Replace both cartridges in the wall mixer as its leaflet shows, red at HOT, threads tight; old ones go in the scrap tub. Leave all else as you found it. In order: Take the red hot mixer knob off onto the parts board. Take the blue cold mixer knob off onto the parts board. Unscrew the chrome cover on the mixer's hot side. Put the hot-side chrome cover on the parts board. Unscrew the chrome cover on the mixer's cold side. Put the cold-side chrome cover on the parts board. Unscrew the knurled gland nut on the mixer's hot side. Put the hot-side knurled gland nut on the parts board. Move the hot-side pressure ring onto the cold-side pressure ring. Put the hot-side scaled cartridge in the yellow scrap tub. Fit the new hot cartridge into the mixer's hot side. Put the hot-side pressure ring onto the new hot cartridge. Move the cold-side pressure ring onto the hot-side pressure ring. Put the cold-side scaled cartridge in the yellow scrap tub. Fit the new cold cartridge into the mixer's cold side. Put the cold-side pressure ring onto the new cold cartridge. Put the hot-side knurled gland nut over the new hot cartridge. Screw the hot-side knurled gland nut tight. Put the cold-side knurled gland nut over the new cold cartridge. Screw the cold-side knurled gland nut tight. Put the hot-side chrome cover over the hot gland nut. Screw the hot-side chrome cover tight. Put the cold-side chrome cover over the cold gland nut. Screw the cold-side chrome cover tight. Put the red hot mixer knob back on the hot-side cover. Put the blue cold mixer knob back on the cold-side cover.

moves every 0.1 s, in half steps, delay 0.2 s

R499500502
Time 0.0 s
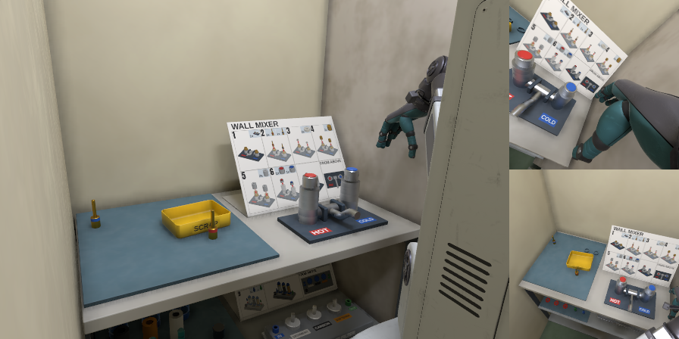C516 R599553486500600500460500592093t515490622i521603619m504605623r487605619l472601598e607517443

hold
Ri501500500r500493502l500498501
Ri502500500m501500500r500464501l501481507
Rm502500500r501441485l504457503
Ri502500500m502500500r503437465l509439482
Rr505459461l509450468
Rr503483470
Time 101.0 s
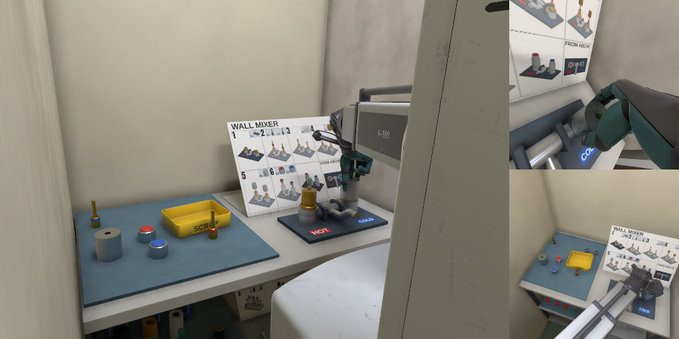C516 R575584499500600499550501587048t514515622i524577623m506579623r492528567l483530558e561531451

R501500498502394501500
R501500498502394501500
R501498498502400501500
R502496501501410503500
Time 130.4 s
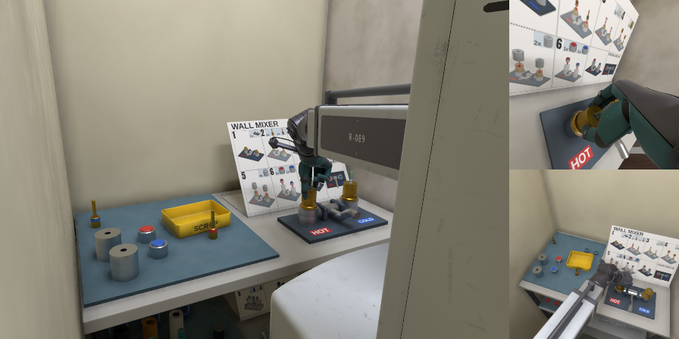C516 R541585482501600499525501597032t516524622i524570623m506572623r492529569l484531559e542531430

R504498498502392501500
R504498498501392503500
R504498500501390503500r500500497
R504498500501388503500
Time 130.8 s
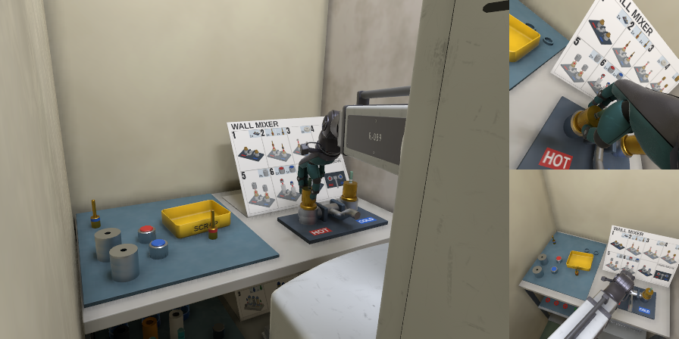C516 R541585481502600499457501590032t516524622i524570623m506572623r492528566l484531557e555531432

R504498500499394502500
R504498500498406503500
R503498502499426502500t499508498i499494499m500494498r500500499
R503498502497448501500t500501500i500499500m500499500r500500501
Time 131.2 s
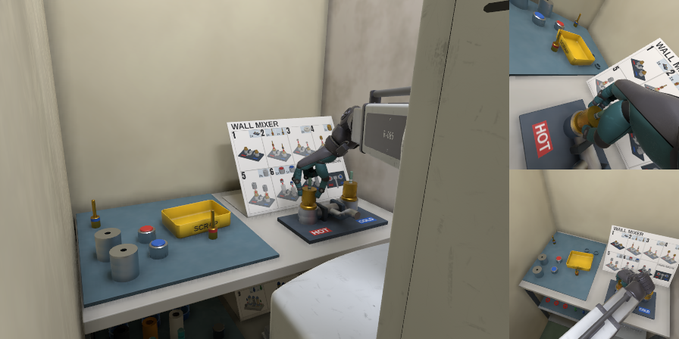C516 R542585481501600501406501535032t515524622i524570623m506572623r492528565l484531556e566532447

R503498502497470501500t500499500i500501500m500501500r500500501
Ri500501500m500501500r499500500
Rt500499500i500501500m500501500r500500499
Rm500501500
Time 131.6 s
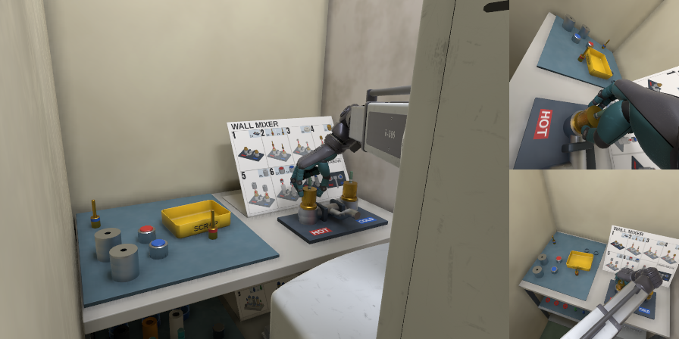C516 R542584481500600500400500503035t516522622i524572623m506573623r492528566l484530557e568532459

Rt500496500i500504500m500504500
Rt499492500i500509500m500508499r500501505l500500502
Rl499500508
R497500501500502500500i500505500m501504500r499501506l499500507
R497502501500506500500m501500500r499502507l499501509
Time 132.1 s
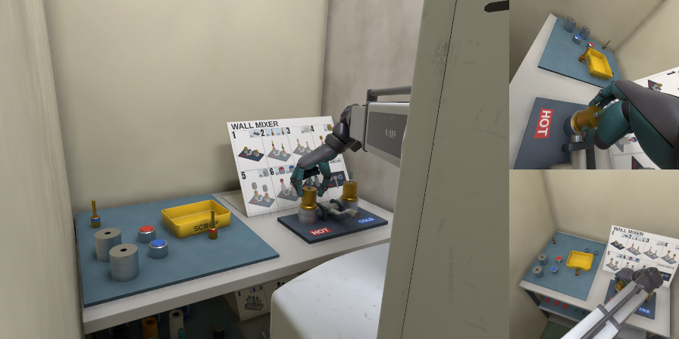C516 R542584481500600500400500503047t515517622i524579623m506580623r492528568l484530558e568532460

R497502501500516500500r499502505l500501504
R499500502500528500500r500502505
R499500502500548500500l500501502
R500500500500570500500r500501502l500501502
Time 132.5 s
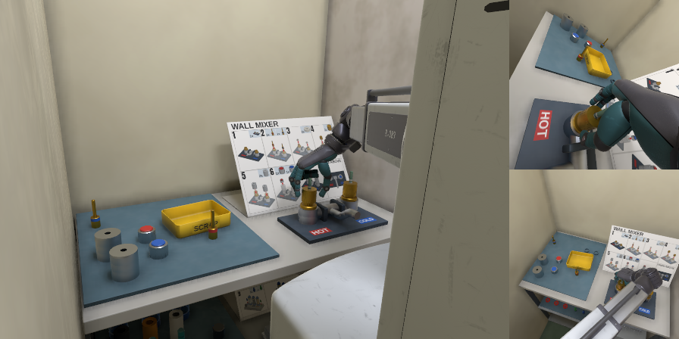C516 R542584481500600500400500509052t515514622i524581623m507581623r492530575l482531566e568532458

R498500499500590500500l500501504
R497500501500604500500
R496500502501610498500
R499500502501612498500
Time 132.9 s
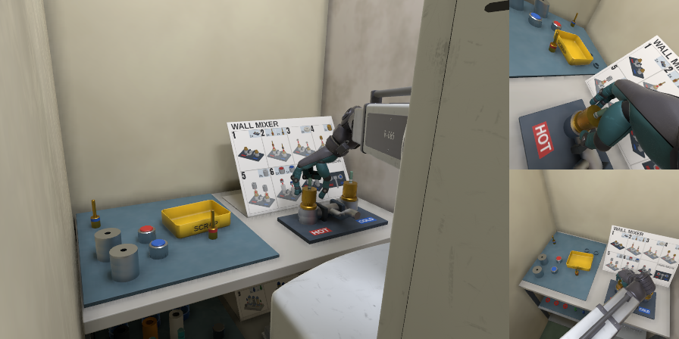C516 R542585481500600499421501561052t515514622i524581623m507581623r492532578l482532569e564532441

R498498503503610499500
R498498503503606499500
R498498503501608498500
R498500503500610496500
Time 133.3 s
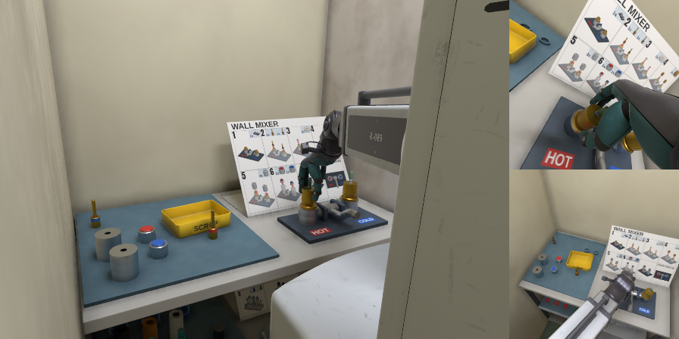C516 R542585481499600499489501599052t515514622i524581623m507581623r491532579l482532570e549531430

R499500506500612496500
R499498506500612496500
R500498504499612497500
R502500504499612497500t500501500i500498500m500498500
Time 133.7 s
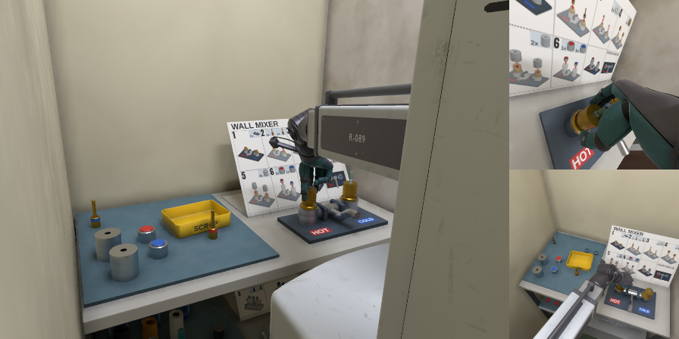C516 R542585482499600499555501584052t515514622i524581623m507581623r491532579l482532570e536532433

R502500504499612497500t500504500i500495500m500495500
R501500503497610498500
R499500502496600500500t500504500i500495500m500495500
R501500503497584498500i500495500m500495500
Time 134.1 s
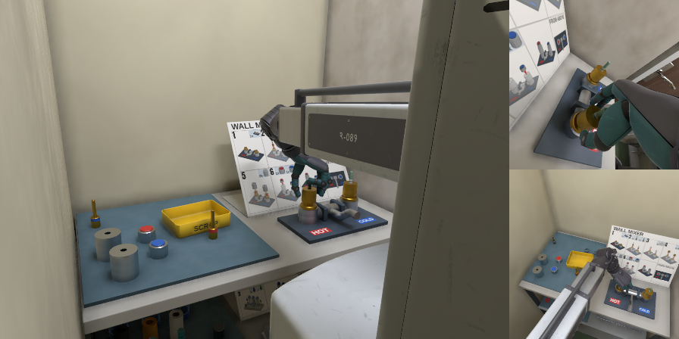C516 R542584482499600501600501508047t515516622i524579623m507578623r491532579l482532570e522532454

R502500501498558499500i500495500m500495500
R502500501497536501500t500502500i500494500m500495500
Rt500503500i500494500m500495500
R499498502498500499500t500504500i500494500m500499500
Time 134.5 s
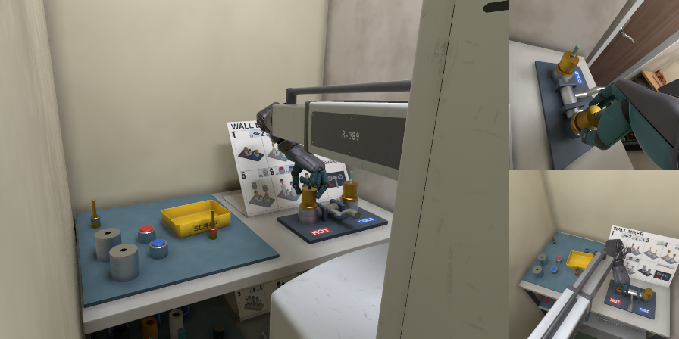C516 R542585482500600501590500456039t515519622i524573623m507572623r491532579l482532570e522532467

R499500502500486500500t500501500i499499500
R499500502500474500500t500506499i499496499m500496499r500499498
R499500502500452500500t501512497i499492498m499492497r500499496l501500497
R499500502500432500500t501517496i499489498m499490497l501499496
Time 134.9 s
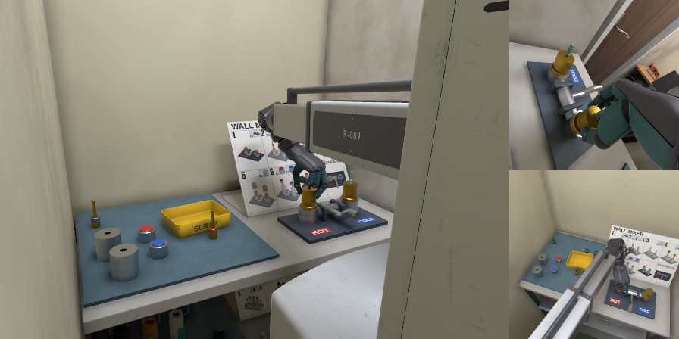C516 R542584482500600500591500459036t515520622i524571623m507572623r491532579l482532570e522532465

R497500501500412500500r500499496
R497498501500396500500i498490498m500490497r500499496l501499496
R498498499500388500500t500516496r500499496l501499496
R498500499502388501500r500499496
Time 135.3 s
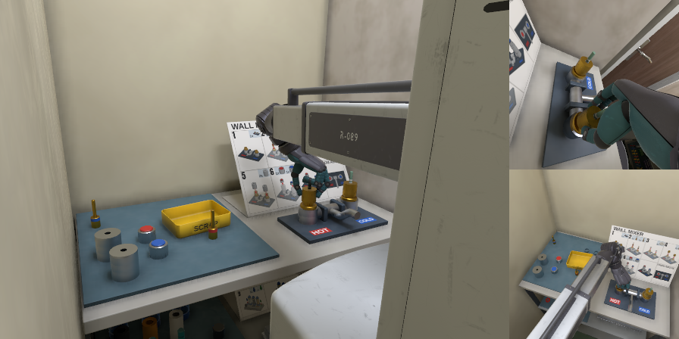C516 R542584482500600500599500510033t516522622i524569623m505570623r492531575l483531566e523532450

R497500498502388501500r500499496l501500496
R498498496502388501500r500499496
R498498496502388501500
R499498497503388502500t499514496i499489498r500499496l500500497
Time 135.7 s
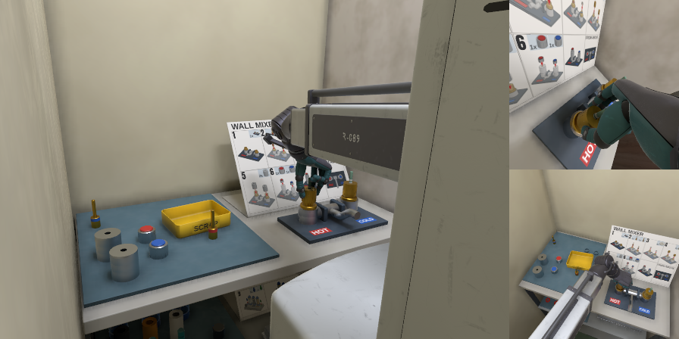C516 R542584482500600499569501573032t516522622i524569623m506570623r492530571l483530562e532531436

R502498497503390502500
R502498497502392501500m501488497r500500496
R502498497502392501500
R503498499501390503500i498488498m500488496r500500497
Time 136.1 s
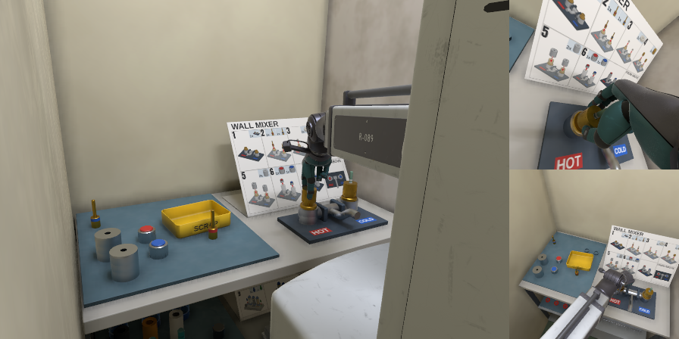C516 R542584482501600499485501599032t515523622i525570623m506571623r492528567l483530558e553531431

R503498499499388502500
R503498499499388502500
R503498499498400503500
R504498500498416503500t501512497i498492498m500491497
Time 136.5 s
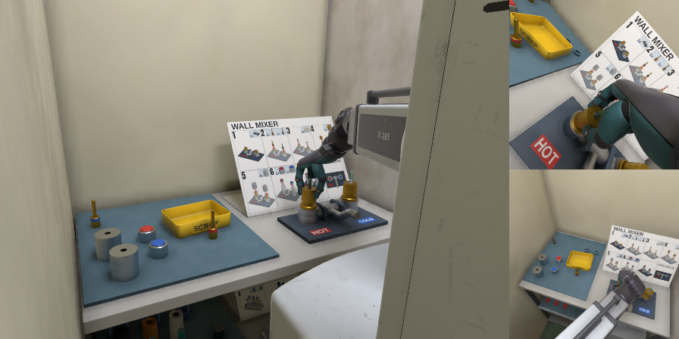C516 R542584481502600501419501559032t514523622i524569623m506571623r492528565l483530557e565531445

R504498500497438501500t500505499i499497499m500497499r500500499
R503498499497460501500t499500500i500501500m500501500r500500501
Rt499499500r500500501
R502498501500498500500t500499500i500501500m500501500r499500500
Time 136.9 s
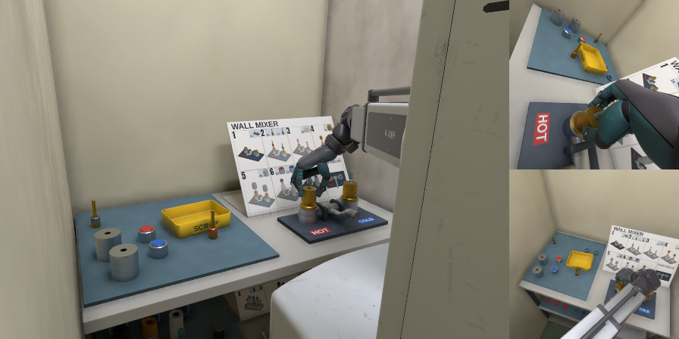C516 R542584481500600500400500508034t515522622i524570623m505572623r492528565l483530557e568532458

R502500501500512500500t500499500r500500499
R500500500500524500500t500497500i500502500m500502500
R500500500500546500500t500494500i500507500m500506500r500501502l500500502
R499500502500566500500t501492500i499512499m501509499r499501505l499501508
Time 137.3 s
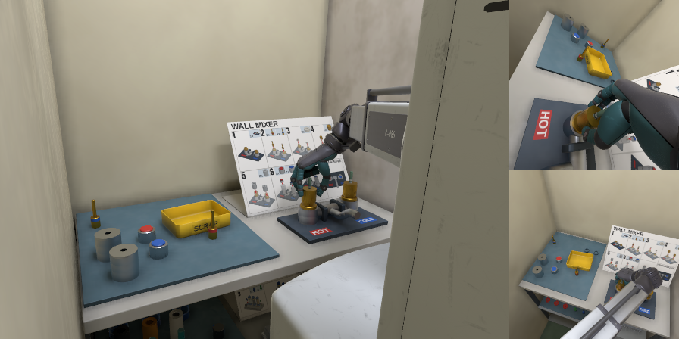C516 R542584481500600500400500507037t514521622i524572623m505574623r492528566l483530557e568532458

R499500502500586500500t501495500i499509499m501506499l499500507
R499500502500602500500i500504500
R497500501500610500500i500499500r500501503l501500505
R497500501500612500500r500501503l501500505
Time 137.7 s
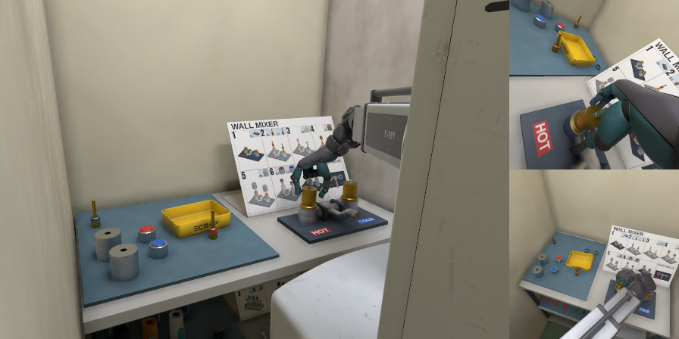C516 R542584481500600499418501558053t515514622i524583622m506582623r491529571l482531563e564531442

R496500502503610499500i500499500r500501503
R498498503504608498500r500501503
R498498503501608498500r500501503l500501502
R497498505501610498500
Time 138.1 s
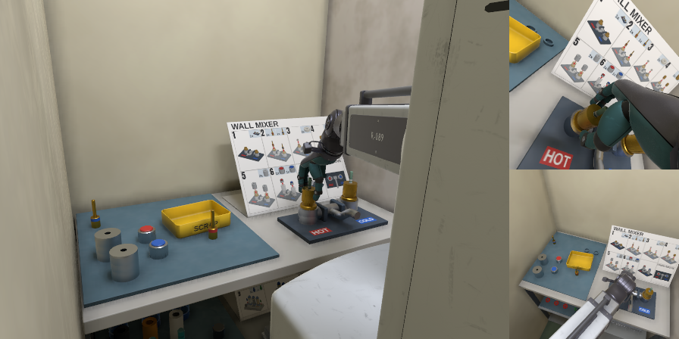C516 R542584481499600499485501599052t515514622i524581623m506581622r491530576l482530567e550531430

R499500506501612498500
R500500504500612496500l500501501
R501500506499612497500l500501501
R500500504499612497500i500498500l500501502
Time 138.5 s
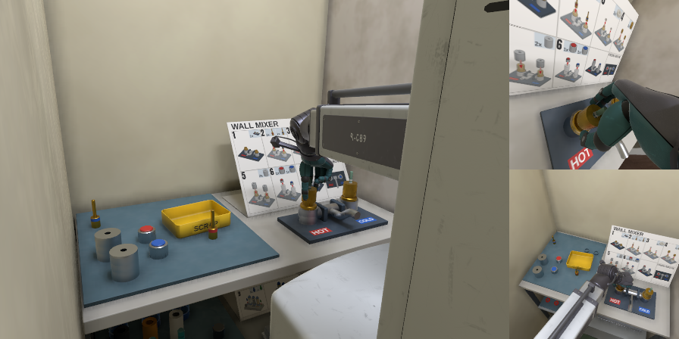C516 R542584482498600499551501586052t515514622i524581623m506581622r491531578l482531569e537531432

R501500503498612496500t500504500i500494500m500496500
R501500503497612498500t500507500i500491500m500493500
R501500503498602499500t500510500i500489500m500490500
R501500503497586498500t500509500i500496500m500489500
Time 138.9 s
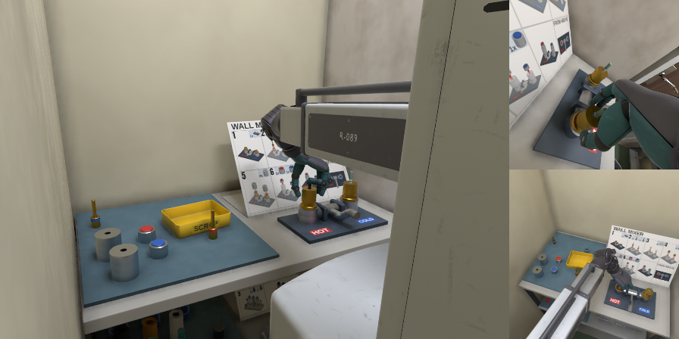C516 R542584482499600501599500512048t515515622i524578623m506580622r491531579l482532570e522532453

R502500501496564500500t500502500i500496500m500496500
R502500501497542501500t501495500i499500500m500501500
R502498501498522499500t501501499i499497500m500498499r500500498l500500499
Rt501508497i499495499m499494498r500499496l501500497
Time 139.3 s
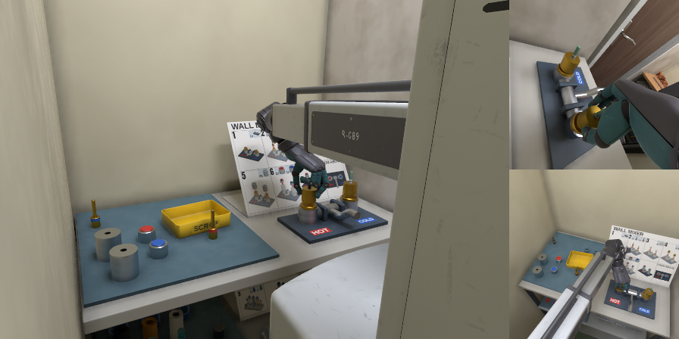C516 R542584482500600501590500457036t514520622i524571623m507572623r491531579l482532570e522532467

R499500502t501517496i499489499m499489498l502499496
R499500502499500502500r500499496l502499496
Rm500490498r500499496l502499496
Rt501515497i499490498r500499496l501499496
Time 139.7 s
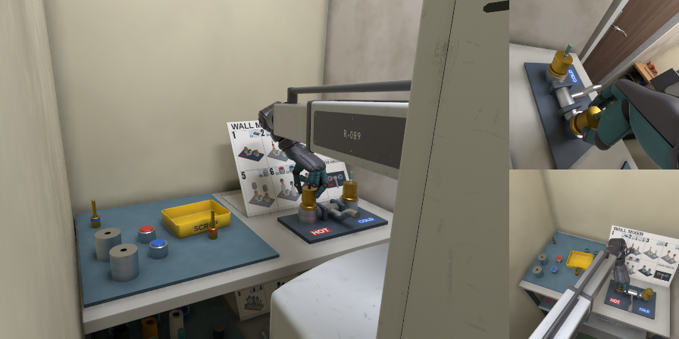C516 R543584482501600500588500452034t515521621i523569623m506571622r492531576l483532568e522532468

Rr500499496l501499496
R499502502500498500500r500499496l501499496
R497502501500494500500
R497502501500486500500i499491498r500499496l500500498
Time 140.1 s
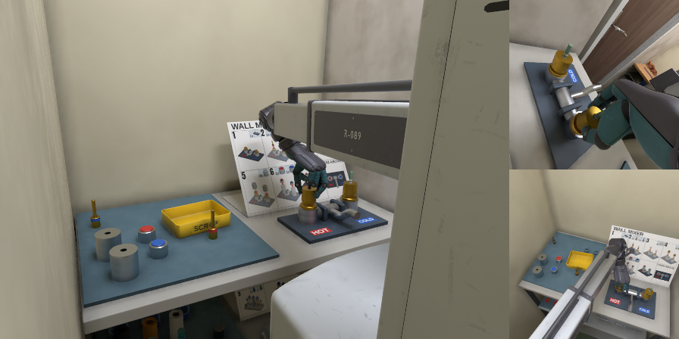C516 R543584482500600500588500452033t515521622i524568623m506570623r492530572l484530563e522532468

R497502501500476500500
R496502502500458500500r500499496l500501499
R496502502500436500500
R497502501502418501500r500500496l500501499
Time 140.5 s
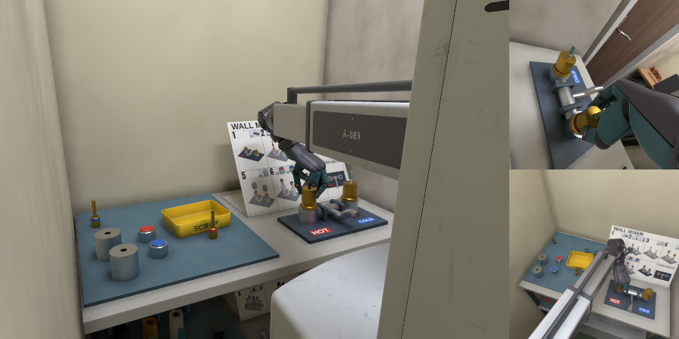C516 R542584482500600500593500464033t516521622i524568623m506570623r492529568l484530559e521532464

R497502501502406501500
R497502501500400500500
R496502500500400500500
R497500498502400501500i498490498r500500497
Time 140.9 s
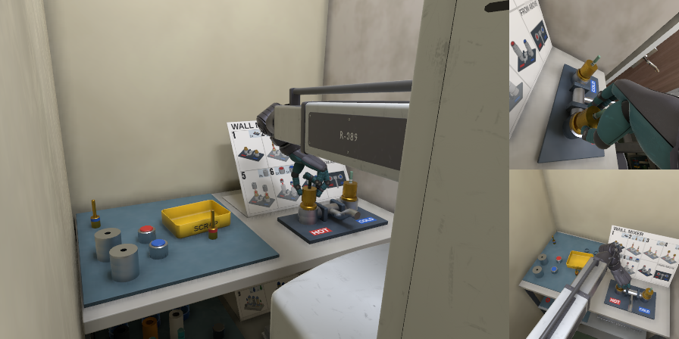C516 R542584482500600500597500522033t516522622i524569623m506570623r492528566l483531557e524531447

R497502498502400501500
R497502498502398501500
R498500496502400501500t499513496m500489496l501500500
R498500496502400501500
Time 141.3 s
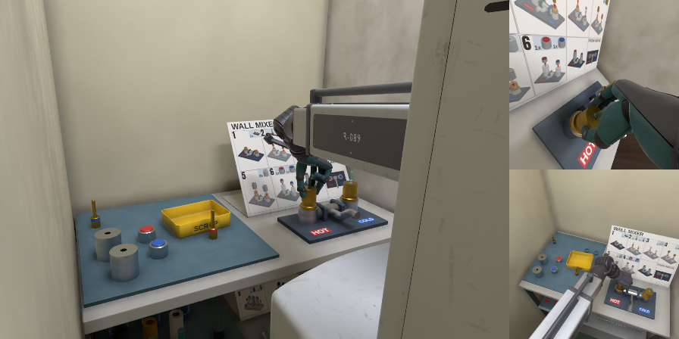C516 R542584482500600499558501581033t516522622i524569623m506571623r492528564l483531557e536531433

R500500496502400501500
R500500496502400501500
R502500497501400503500
R502500497499400502500
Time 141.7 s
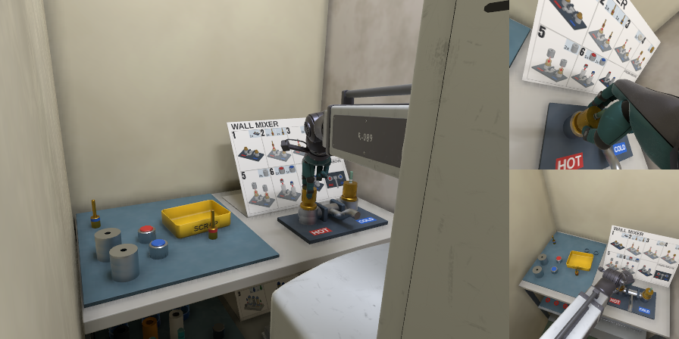C516 R541584482501600499490501599033t515522621i524569623m506571623r492528564l483531556e552531431

R504500498499400502500
R504498498499406502500
R503496499501416503500
R503494499499438502500
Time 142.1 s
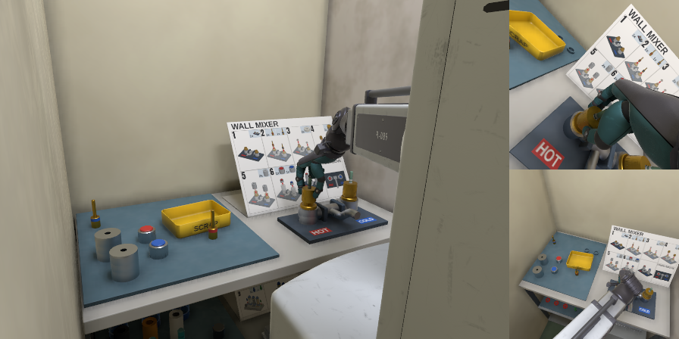C516 R541584481501600500433501575033t514522621i524569623m506571623r492528564l483531556e562531439

R503492499499458502500
R503494499497478501500t503514497
hold
hold
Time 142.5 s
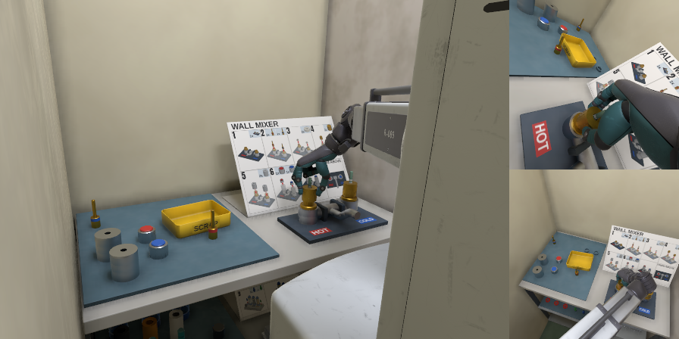C516 R542583481500600501407500536033t514521621i524568623m506570623r492528564l483531556e567531450

R502498501500500500500
hold
hold
R503486499
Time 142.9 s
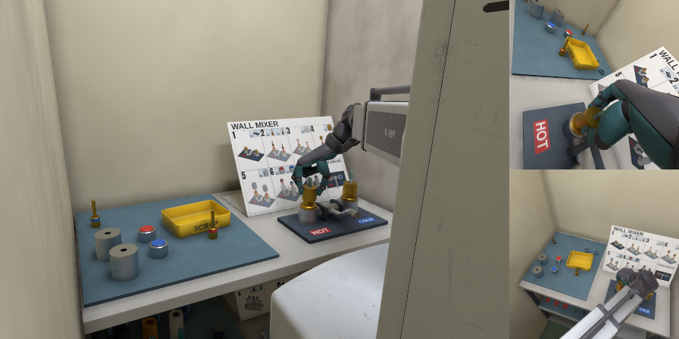C516 R542583481500600500405500533033t515521622i524568623m506570623r492528564l483531556e567531451

R503468499
R502450501500504500500
R499442502500508500500
R499438502500514500500
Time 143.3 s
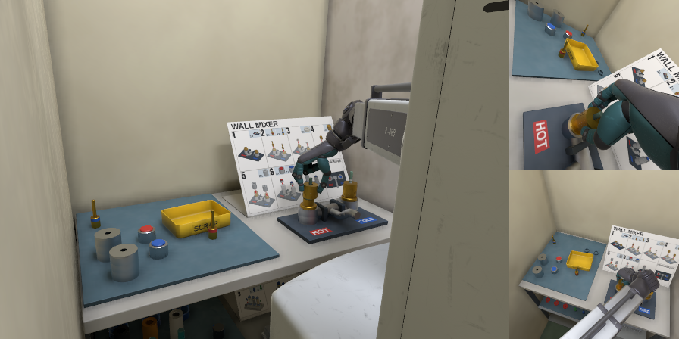C516 R542580481500600500405500533033t516520622i523567623m506569623r492528564l483531556e568528451

R497440501500518500500
R487446499500522500500t500516496m500491497
R469456497500522500500
R438478494500522500500
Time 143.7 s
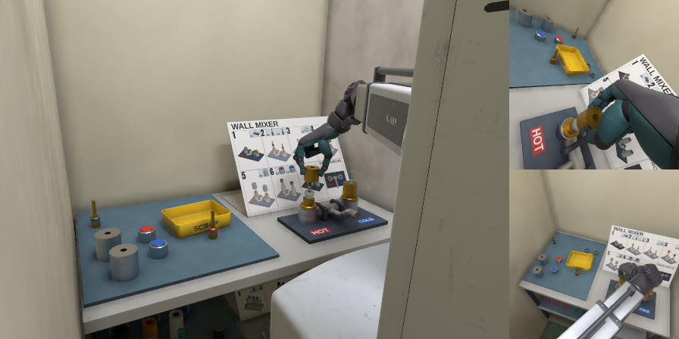C516 R542567481500600500409500541033t516520622i523567623m506569623r492528564l483531556e567518448

R411498492500524500500
R394514489500524500500
R390522488500522500500
R388528487500522500500
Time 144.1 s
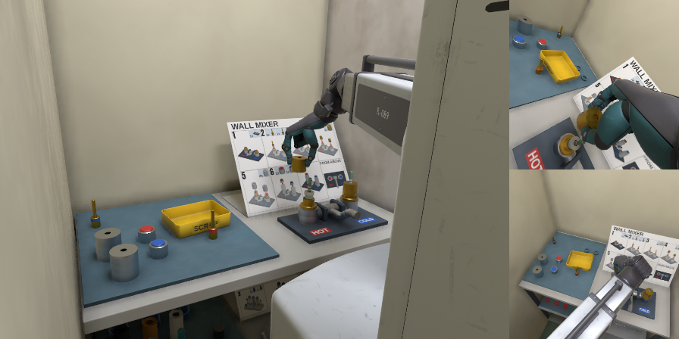C516 R527562480500600500418500558033t515520622i523567623m506569623r492528564l483531556e551514441

R388528487502522501500
R391528486502522501500
R390528488499522502500
R390528488499524502500
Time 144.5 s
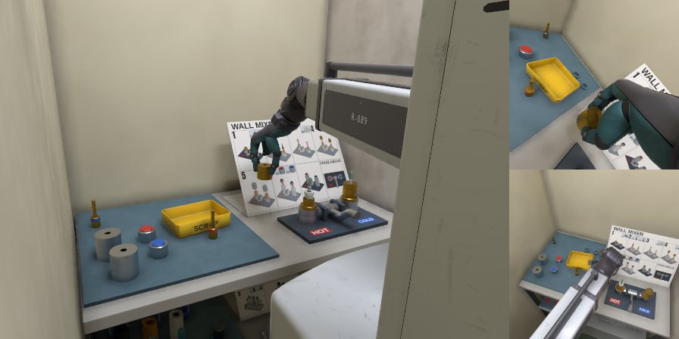C516 R504568477501600500429500570033t515520622i523567623m506569623r492528564l483531556e530519435

R390528488502524501500
R390528488502522501500
R390526488500522500500
R390528488500522500500
